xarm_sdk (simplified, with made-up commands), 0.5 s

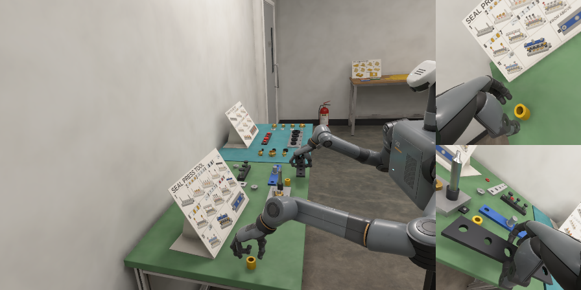R 439 -436 57, 0 1 -100, 96 -29 0, 23, tips 16 20 108, 26 73 109, 6 45 63, -13 42 57. L 680 258 64, 0 0 -100, -98 19 0, 47, tips 17 -15 124, 26 -79 125, 6 -79 125, -13 -40 67. Base. Camera 604 1029 721, 18 -93 -33, -98 -15 -10
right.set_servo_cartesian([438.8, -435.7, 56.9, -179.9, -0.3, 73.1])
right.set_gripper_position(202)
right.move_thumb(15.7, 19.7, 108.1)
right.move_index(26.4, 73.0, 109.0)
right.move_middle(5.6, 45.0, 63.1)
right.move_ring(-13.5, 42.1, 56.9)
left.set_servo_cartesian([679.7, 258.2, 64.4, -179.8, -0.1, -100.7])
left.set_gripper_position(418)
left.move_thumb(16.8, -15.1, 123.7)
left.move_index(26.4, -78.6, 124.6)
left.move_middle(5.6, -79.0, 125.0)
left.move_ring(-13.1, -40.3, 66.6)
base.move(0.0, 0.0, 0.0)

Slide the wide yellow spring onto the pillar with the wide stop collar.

right.set_servo_cartesian([467.8, -375.9, 127.9, -179.9, -0.2, 73.1])
right.set_gripper_position(71)
right.move_thumb(19.0, 36.8, 102.9)
right.move_index(25.4, 56.9, 102.0)
right.move_middle(5.6, 45.0, 63.0)
right.move_ring(-13.3, 41.3, 57.5)
left.set_servo_cartesian([679.1, 258.9, 64.4, -179.8, -0.2, -100.7])
left.set_gripper_position(419)
left.move_thumb(16.8, -14.9, 123.7)
left.move_index(26.8, -78.6, 124.5)
left.move_middle(5.6, -79.1, 125.0)
left.move_ring(-13.3, -40.3, 66.2)
